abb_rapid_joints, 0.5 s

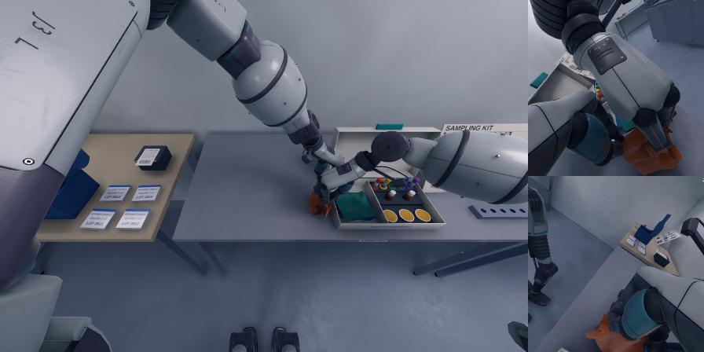R joints 84 71 -89 120 106 -53 -53, 480 -229 134, -1 -1 -100, -1 100 -1, 0, tips 21 49 153, 31 63 155, 6 62 154. L joints 127 -4 -142 95 14 12 95, 568 -234 136, 0 0 -100, -1 100 0, 0, tips 21 -48 153, 30 -65 156, 6 -56 151. Torso joints 547. Base. Head 0 50. Camera 134 0 672, 64 0 -77, 0 -100 0
T_ROB_R: MoveAbsJ [83.5,71.2,-89.2,120.3,105.5,-53.1,-52.6], vmax, fine, tool0;
T_ROB_R: g_MoveTo 0.0;
T_ROB_R: Set_thumb [20.9,49.0,153.5];
T_ROB_R: Set_index [31.4,62.5,155.0];
T_ROB_R: Set_middle [6.3,62.5,153.6];
T_ROB_L: MoveAbsJ [126.9,-4.4,-142.0,95.4,13.8,11.7,95.3], vmax, fine, tool0;
T_ROB_L: g_MoveTo 0.0;
T_ROB_L: Set_thumb [20.6,-48.1,153.2];
T_ROB_L: Set_index [30.0,-65.1,155.7];
T_ROB_L: Set_middle [6.2,-55.7,150.9];
Set_torso [546.9];
Set_base [0.0,0.0,0.0];
Set_head [0.0,50.0];

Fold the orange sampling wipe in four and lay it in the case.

T_ROB_R: MoveAbsJ [82.3,75.3,-88.7,117.6,110.0,-54.2,-61.0], vmax, fine, tool0;
T_ROB_R: Set_thumb [24.7,78.9,140.8];
T_ROB_R: Set_index [28.9,41.7,145.9];
T_ROB_R: Set_middle [6.1,56.0,149.7];
T_ROB_L: MoveAbsJ [124.5,-8.3,-139.8,90.3,3.9,11.8,107.0], vmax, fine, tool0;
T_ROB_L: Set_thumb [25.0,-77.9,140.5];
T_ROB_L: Set_index [28.9,-42.1,145.1];
T_ROB_L: Set_middle [6.6,-53.1,149.4];
Set_torso [545.8];
Set_base [0.1,0.1,0.0];
Set_head [-0.1,50.0];
